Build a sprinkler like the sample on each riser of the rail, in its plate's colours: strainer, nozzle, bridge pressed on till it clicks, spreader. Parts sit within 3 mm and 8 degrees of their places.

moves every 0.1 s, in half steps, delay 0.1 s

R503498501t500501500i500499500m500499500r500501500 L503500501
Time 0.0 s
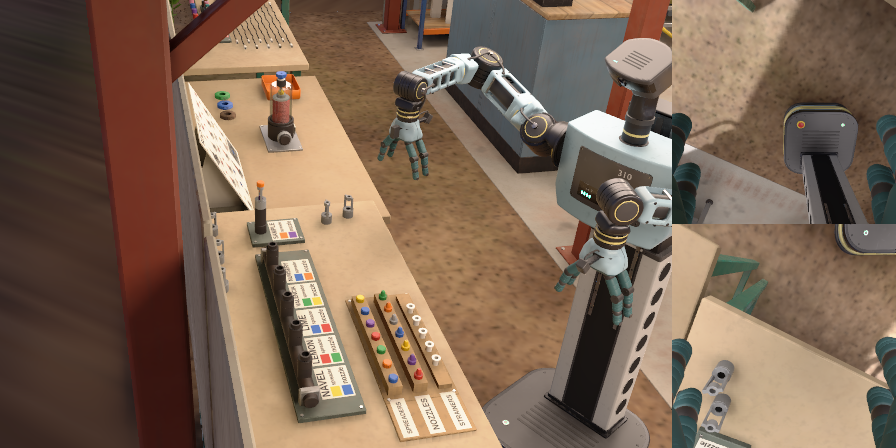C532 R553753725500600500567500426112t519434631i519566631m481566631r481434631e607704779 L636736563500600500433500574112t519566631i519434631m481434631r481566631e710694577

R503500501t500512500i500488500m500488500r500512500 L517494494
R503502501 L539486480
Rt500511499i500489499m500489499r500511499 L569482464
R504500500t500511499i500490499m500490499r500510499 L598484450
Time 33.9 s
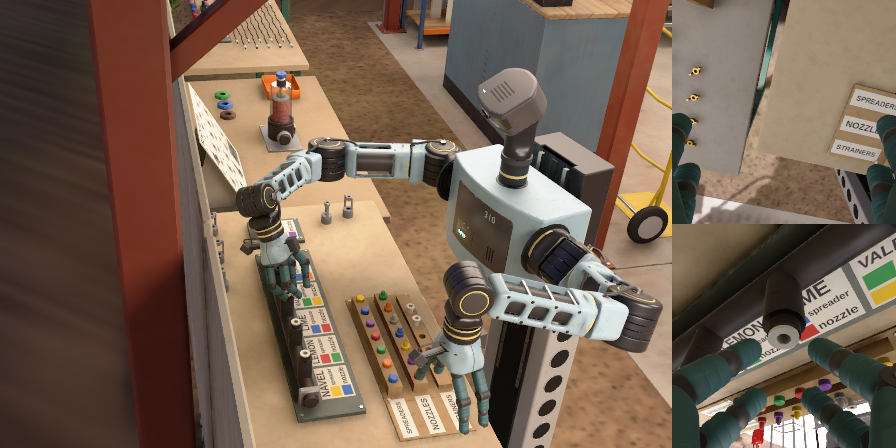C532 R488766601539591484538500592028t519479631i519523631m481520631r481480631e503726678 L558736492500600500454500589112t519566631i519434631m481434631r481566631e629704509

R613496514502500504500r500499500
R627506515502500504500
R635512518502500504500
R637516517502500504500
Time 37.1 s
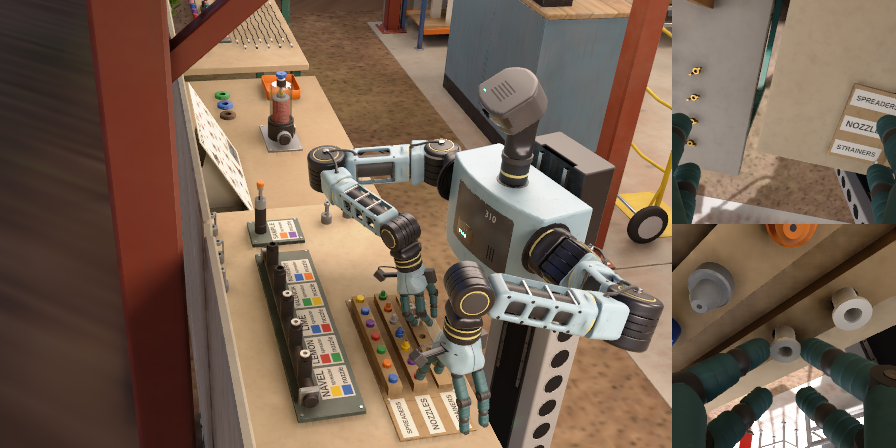C532 R561786606532594487539500592017t519484631i519518631m481516631r481484631e503733678 L558736492500600500454500589112t519566631i519434631m481434631r481566631e629704509

Rt500512495i500481492m500483492r500517492
R502496504
R502476504t500512495i500481492m500491496r500509496
R497452504
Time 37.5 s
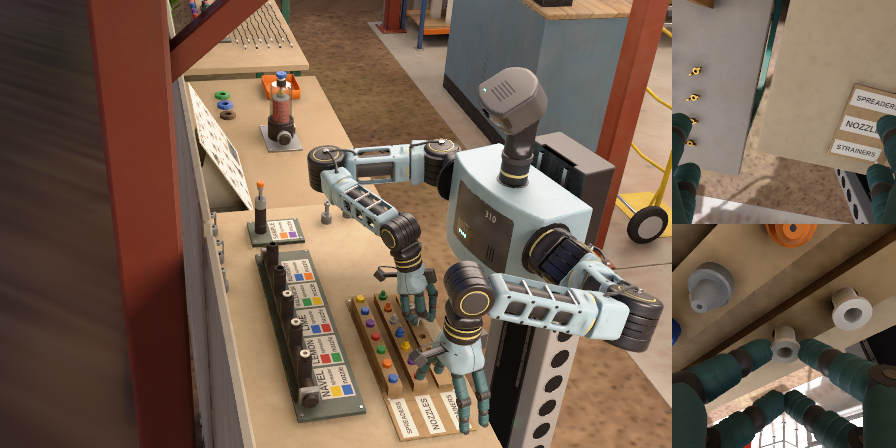C532 R561786606532594487539500592013t519486630i519516630m481506627r481494627e503733678 L558736492500600500454500589112t519566631i519434631m481434631r481566631e629704509

R475432508
R449426515
R420432523
R399444527
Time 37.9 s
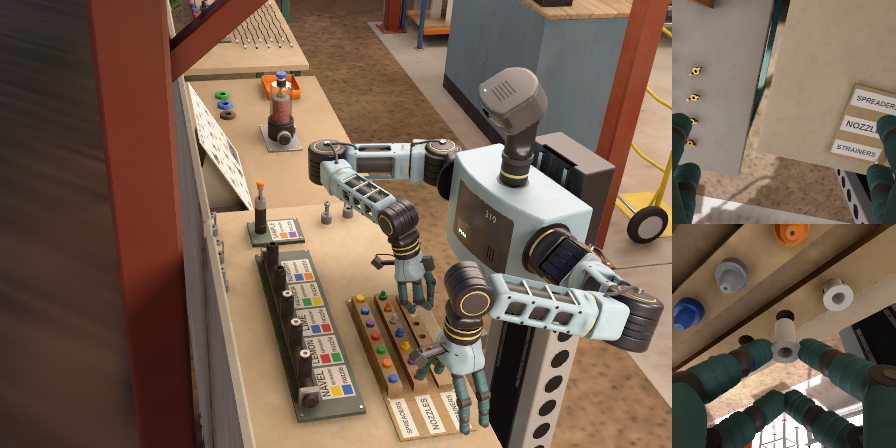C532 R557777606531594487539500592013t519486630i519516630m481506627r481494627e503729681 L558736492500600500454500589112t519566631i519434631m481434631r481566631e629704509

R386454532e507480571
R380462533
R378466534
R378468534
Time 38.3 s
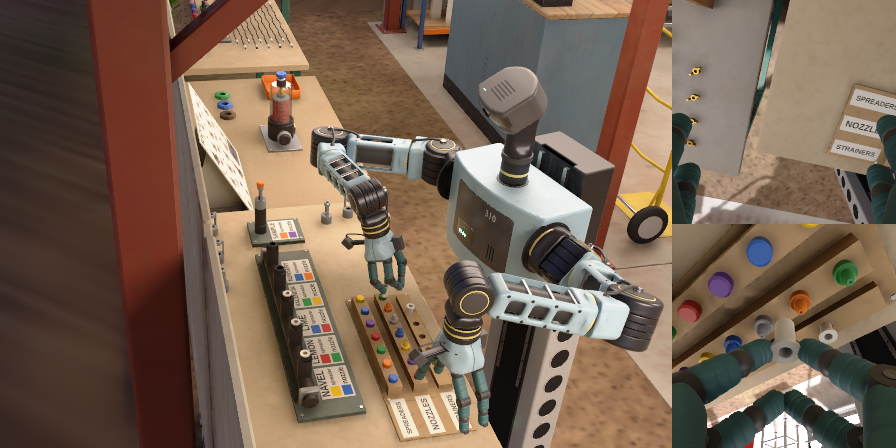C532 R539768611532594486539500592013t519486630i519516630m481506627r481494627e504725693 L558736492500600500454500589112t519566631i519434631m481434631r481566631e629703509

R377470532
R377470532
R375474533
R375474533
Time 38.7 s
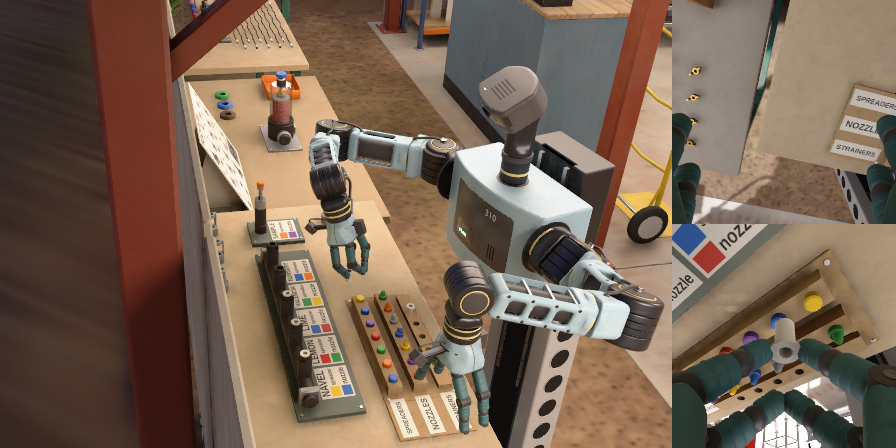C532 R519762616532594486539500592013t519486630i519516630m481506627r481494627e506724699 L558736492500600500454500589112t519566631i519434631m481434631r481566631e629703509

R376478535
R378480534
R383488531
R393496528
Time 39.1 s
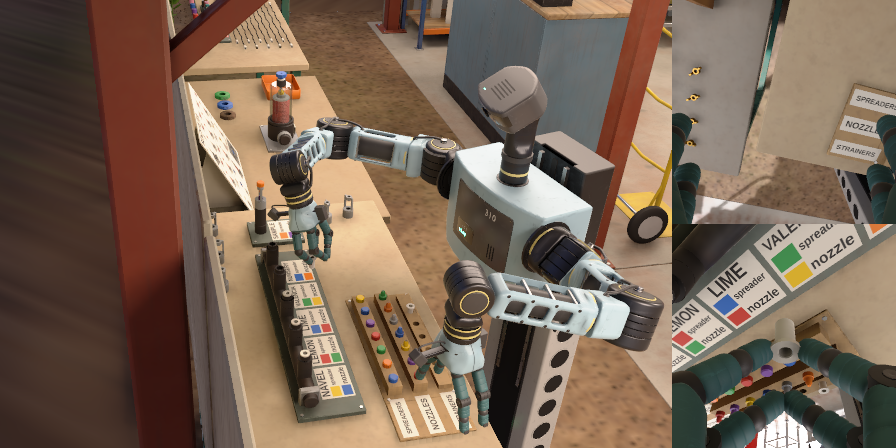C532 R497758622533594486539500592013t519486630i519516630m481506627r481494627e506723700 L558736492500600500454500589112t519566631i519434631m481434631r481566631e629703509

R422510522
R452522516
R478522509
hold
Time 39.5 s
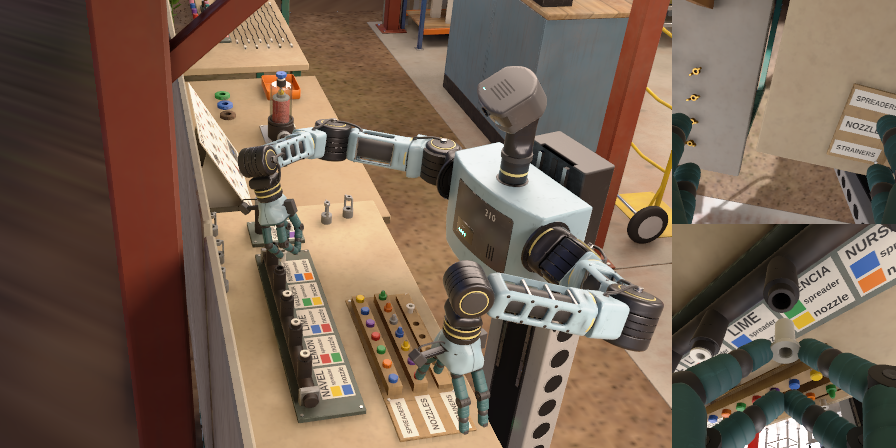C532 R482759626533594486539500592013t519486630i519516630m481506627r481494627e505723697 L558736492500600500454500589112t519566631i519434631m481434631r481566631e629703509

hold
hold
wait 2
R502500499
R503500496
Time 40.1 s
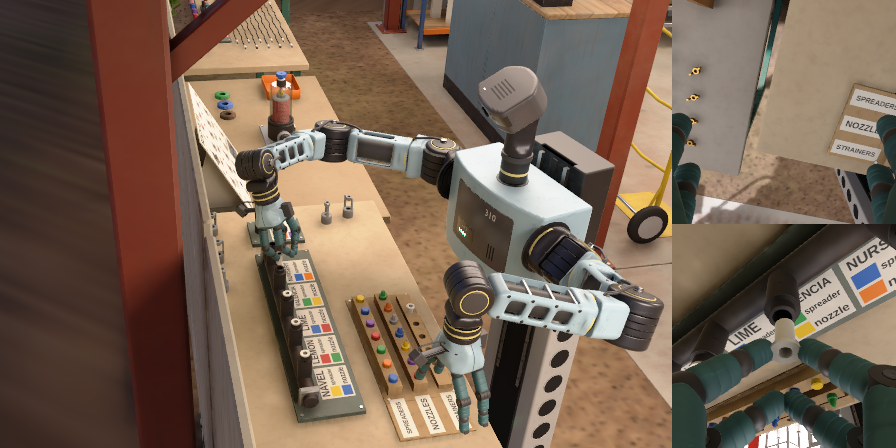C532 R481760626532594487539500592013t519486630i519516630m481506627r481494627e505724696 L558736492500600500454500589112t519566631i519434631m481434631r481566631e629703509

R503506496
R504514498
R503518501
R502518504
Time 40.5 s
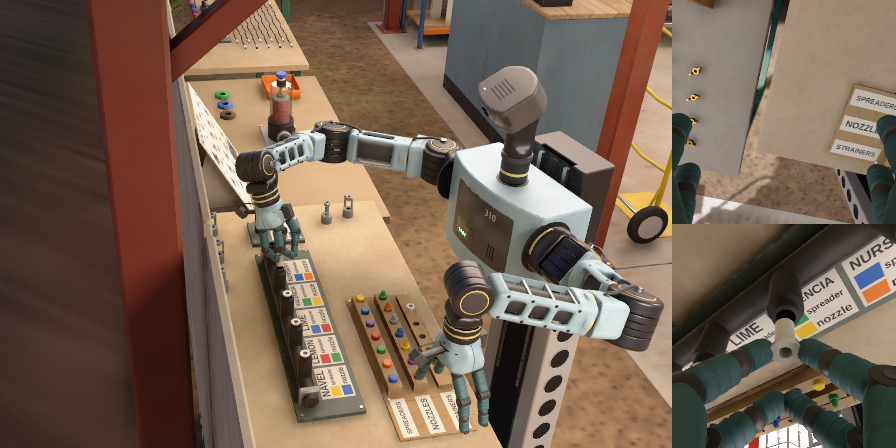C532 R481761625532594487539500592013t519486630i519516630m481506627r481494627e505724696 L558736492500600500454500589112t519566631i519434631m481434631r481566631e629703509

R502518504
R501522502
R503524501
R501522502
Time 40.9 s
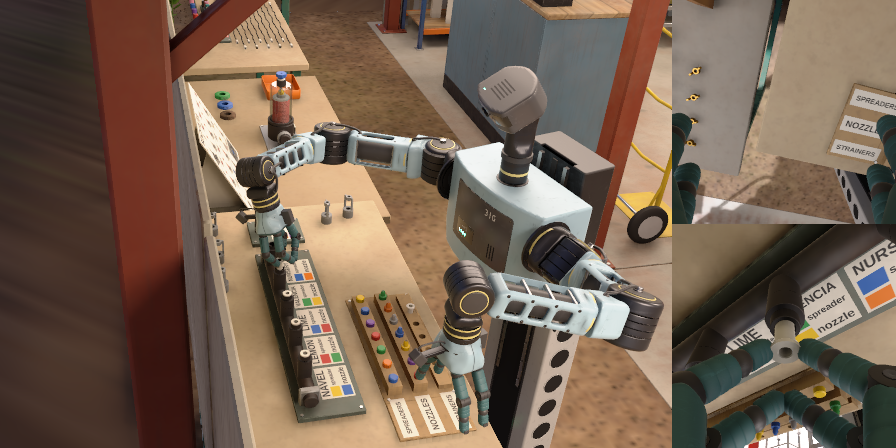C532 R481765625532594487539500592013t519486630i519516630m481506627r481494627e505725697 L558736492500600500454500589112t519566631i519434631m481434631r481566631e629703509

R501514502
hold
hold
hold
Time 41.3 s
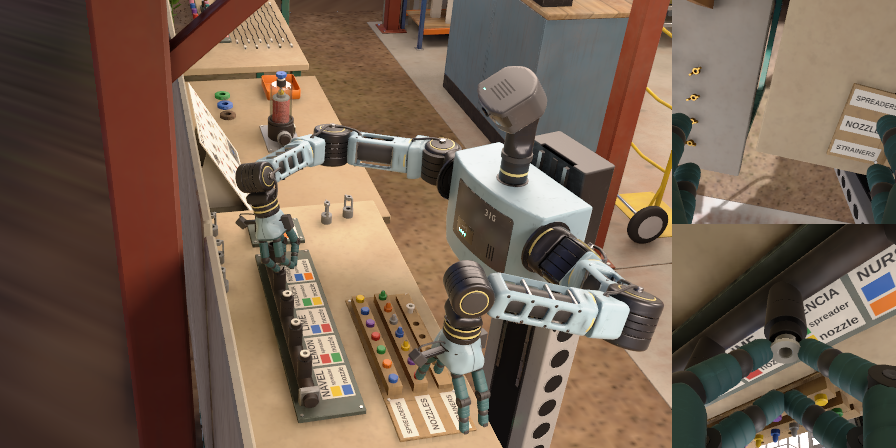C532 R481768625532594487539500592013t519486630i519516630m481506627r481494627e505727697 L558736492500600500454500589112t519566631i519434631m481434631r481566631e629703509

R503502501t500508497i500485494m500493497r500507497
Rt500503499i500495498m500498499r500502499
Rt500499500i500501500m500501500r500499500
R501502502t500497500i500503500m500503500r500497500
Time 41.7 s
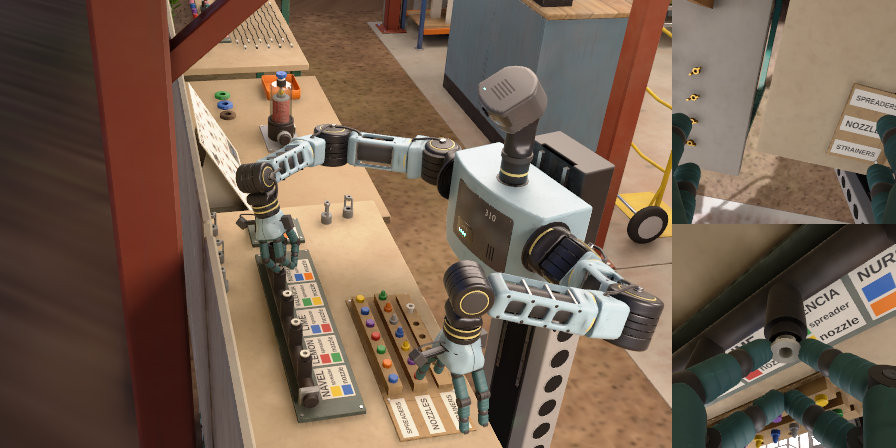C532 R481768625532594487539500592014t519486630i519516630m481506627r481494627e505727697 L558736492500600500454500589112t519566631i519434631m481434631r481566631e629703509

Rt500495500i500505500m500505500r500495500
R504498503t500494500i500506500m500509502r500491502
R512482501m500510503r500490503
R525468501t500498501i500500501m500509503r500491503
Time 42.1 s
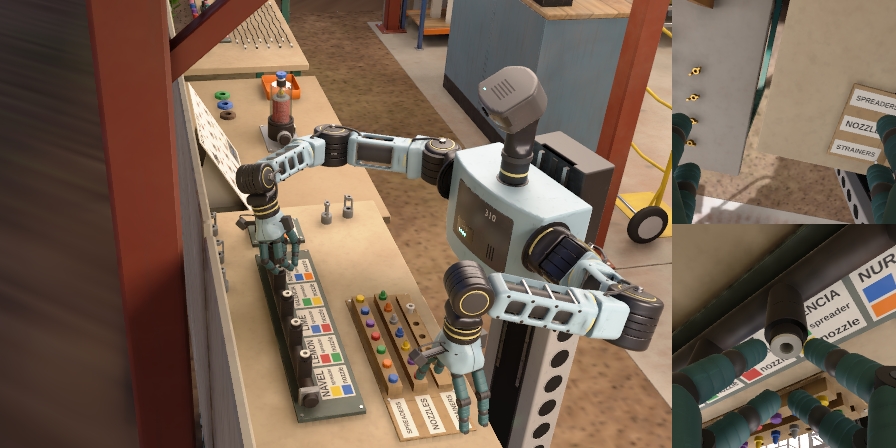C532 R481769625532594487539500592024t519481630i519521630m481511628r481489628e505727697 L558736492500600500454500589112t519566631i519434631m481434631r481566631e629703509

R555468497499500498500m500506502r500494502e504486516 Le496498502
R588480495498500496500m500504501r500496501
R617496491496500493500
R633506492497500490500
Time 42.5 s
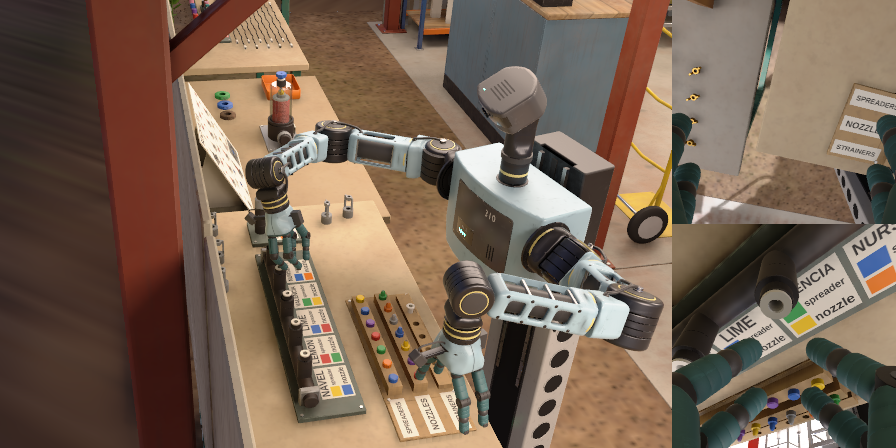C532 R489764625532594486539500592026t519479631i519522631m481520631r481480631e506725700 L558736492500600500454500589112t519566631i519434631m481434631r481566631e629703509

R639510491497500490500m500501500
R639514491497500490500
R639516491496500488500
R641518490496498488500
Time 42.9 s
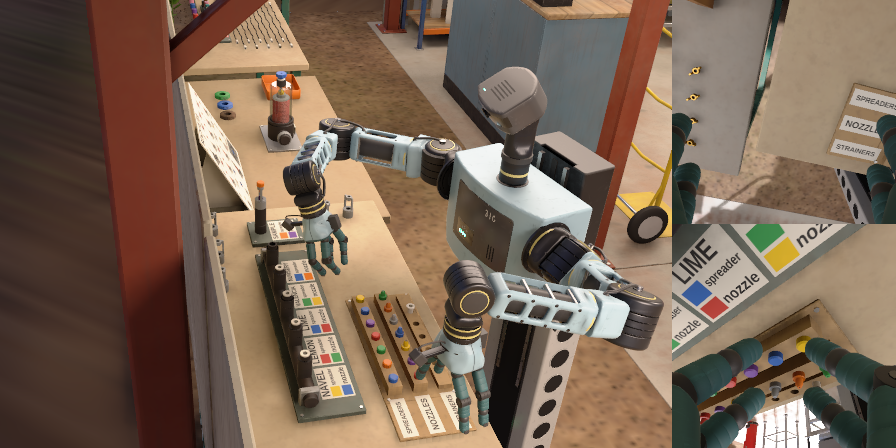C532 R511766623535592485539500592026t519479631i519521631m481521631r481479631e508726705 L558736492500600500454500589112t519566631i519434631m481434631r481566631e629703509

R641520490496498488500e500508504
R639522491495500489500
R637526490495500489500
R630532491497500490500
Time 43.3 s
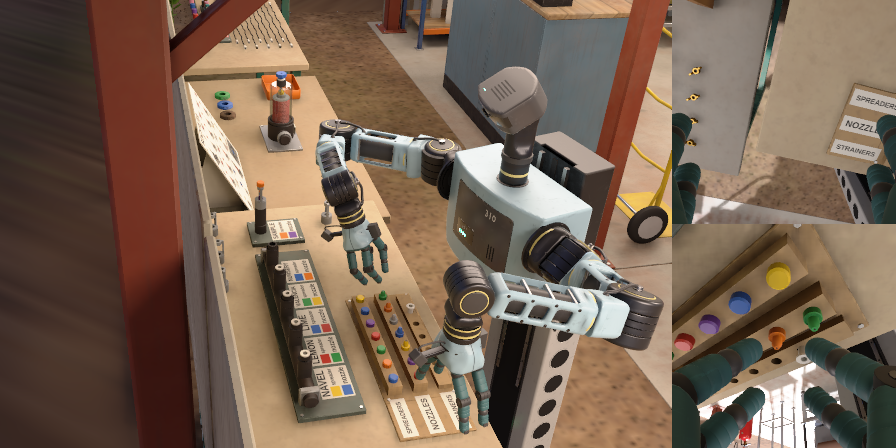C532 R535769620540590483538500592026t519479631i519521631m481521631r481479631e508728706 L558736492500600500454500589112t519566631i519434631m481434631r481566631e629703509

R604540492498500492500
R572546492
R540534495498500496500
R518518500
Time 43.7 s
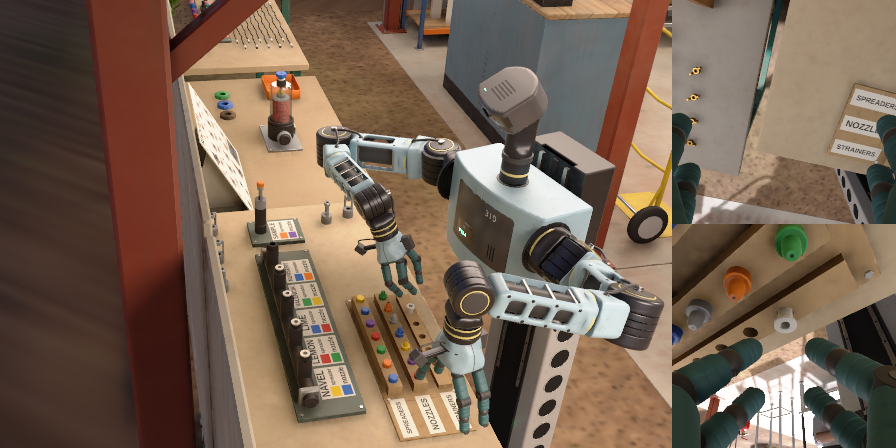C532 R553775618544588482538500592026t519479631i519521631m481521631r481479631e507731701 L558736492500600500454500589112t519566631i519434631m481434631r481566631e629703509

hold
hold
R501500502
hold
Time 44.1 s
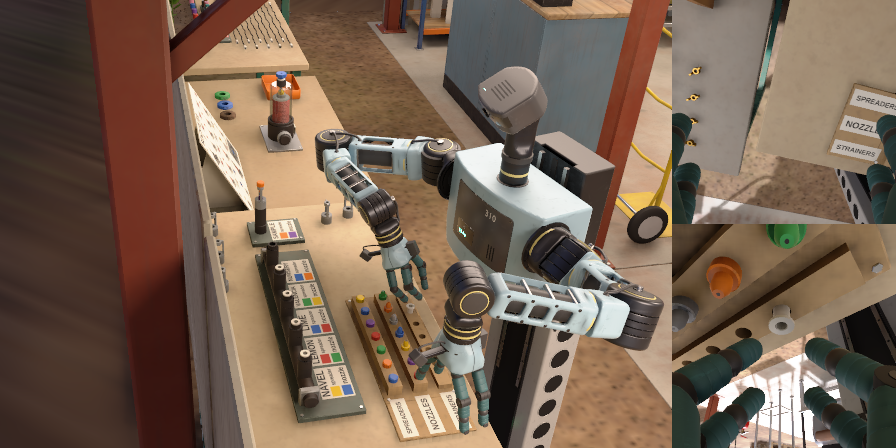C532 R556778618545588482538500592026t519479631i519521631m481521631r481479631e507733701 L558736492500600500454500589112t519566631i519434631m481434631r481566631e629703509

hold
R500500500
hold
hold
R501500502
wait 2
R511518499
R518534495
R518544495
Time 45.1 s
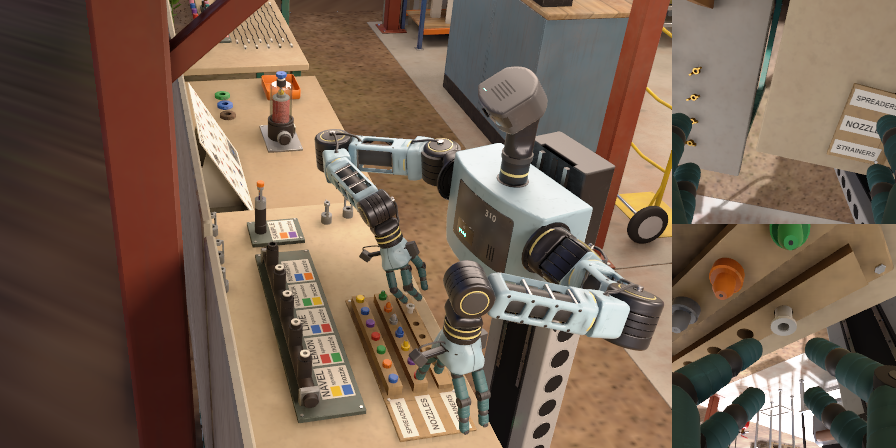C532 R556778618545588482538500592026t519479631i519521631m481521631r481479631e507733700 L558736492500600500454500589112t519566631i519434631m481434631r481566631e629703509

R512540498
R505526502
hold
hold
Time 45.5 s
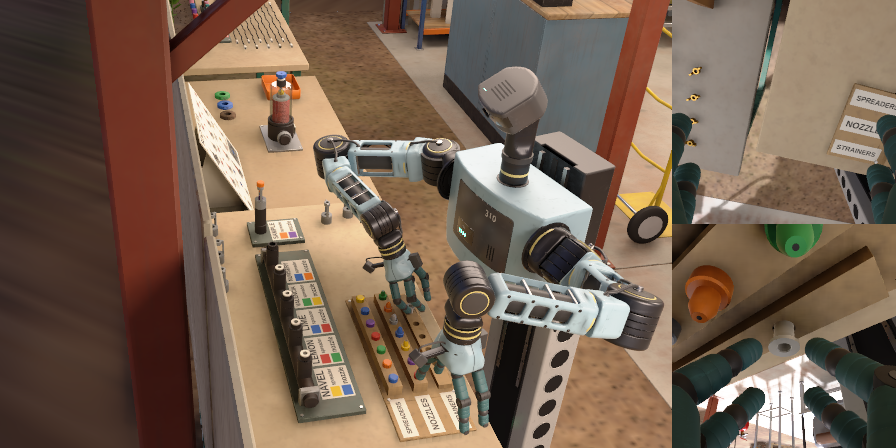C532 R558785617545587482538500592026t519479631i519521631m481521631r481479631e507736699 L558736492500600500454500589112t519566631i519434631m481434631r481566631e629703509

Rt500506500i500494500m500495500r500505500
hold
Rt500506500i500494500m500495500
Rt500501500i500498500m500499500r500501500
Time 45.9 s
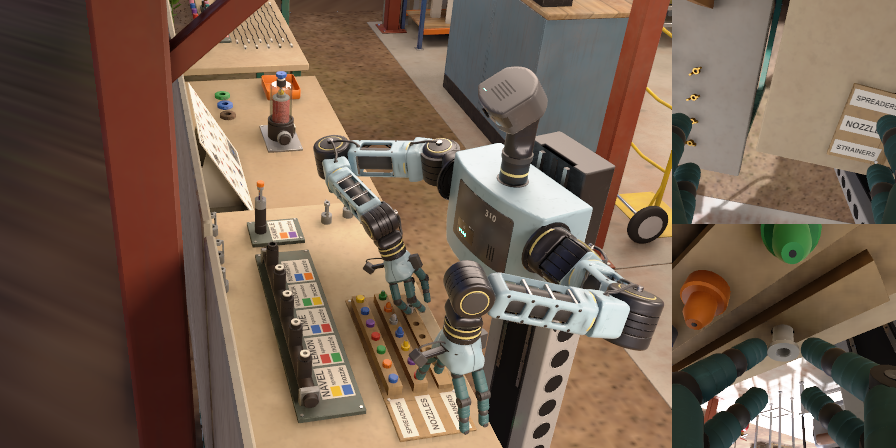C532 R558786617545587482538500592018t519483631i519517632m481518631r481482631e507737699 L558736492500600500454500589112t519566631i519434631m481434631r481566631e629703509

Rt500505498i500491497m500493498r500507498
Rt500510496i500484493m500486495r500514495
R501496502t500513494i500480490m500483492r500517492
R501474502i500481491
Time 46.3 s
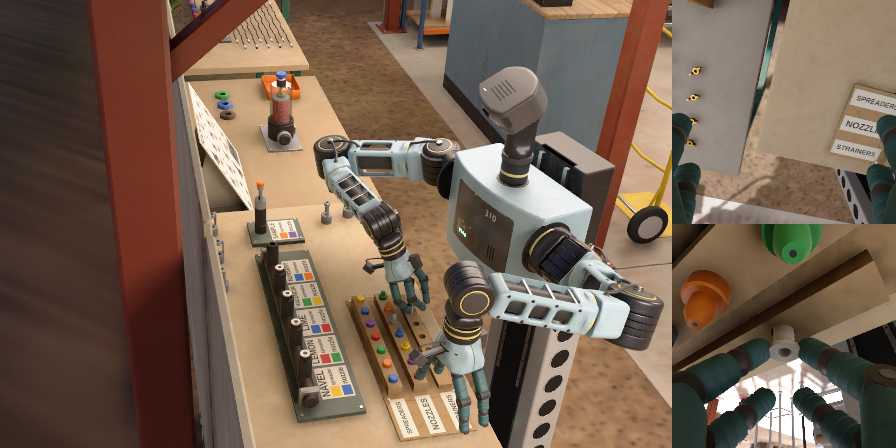C532 R558786617545588482538500592014t519485631i519515631m481511629r481489629e507737699 L558736492500600500454500589112t519566631i519434631m481434631r481566631e629703509

R496448505t500513495i500481492m500492496r500508496
R472430512500502500500i500480492
R443426525500504500500i500479491
R411434537500506500500
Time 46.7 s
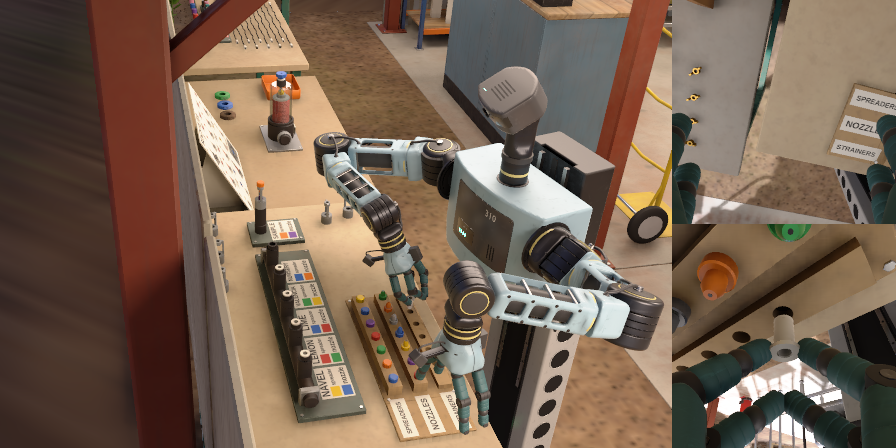C532 R557779617544588481539500592013t519486630i519515631m481506627r481494627e507734700 L558736492500600500454500589112t519566631i519434631m481434631r481566631e629703509

R392444544500508500500
R380456551500508500500
R375462551500510500500
R374466552500510500500t500512496i500480491
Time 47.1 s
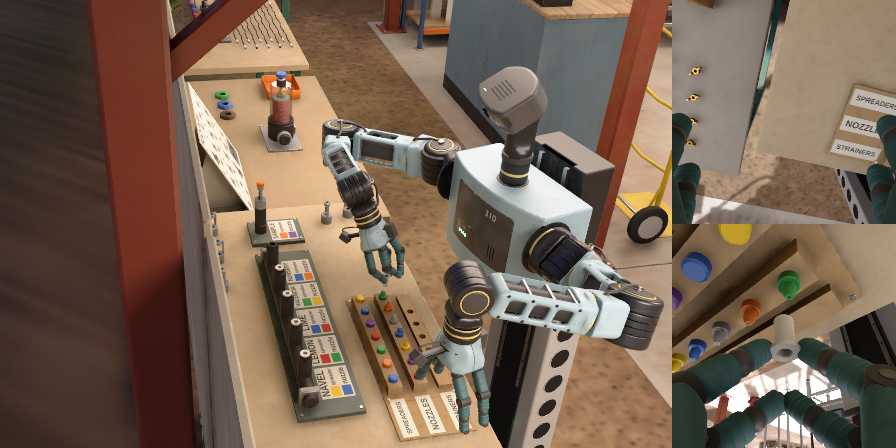C532 R540769624544588479543500590013t519486630i519515631m481506627r481494627e511729711 L558736492500600500454500589112t519566631i519434631m481434631r481566631e629703509

R375468551500510500500
R374470552502510499500e513486520
R374472552502510499500t500511496i500482492m500494498r500506498e506488512
R372474553501510502500t500509497i500484494m500496499r500504499e501488502
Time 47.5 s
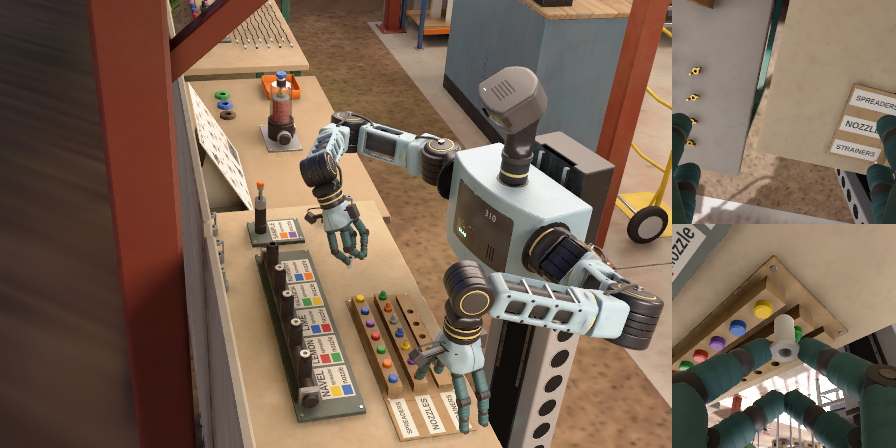C532 R519763632543587476548500588013t519486631i519515631m481506627r481494627e515727718 L558736492500600500454500589112t519566631i519434631m481434631r481566631e629703509

R372476553501510502500t500508497i500485494m500497499r500503499
R372476553501510502500t500507497i500487495m500499499r500501499
R374480552501510502500t500506498i500489496m500501500r500499500
R379486549501508502500i500490496
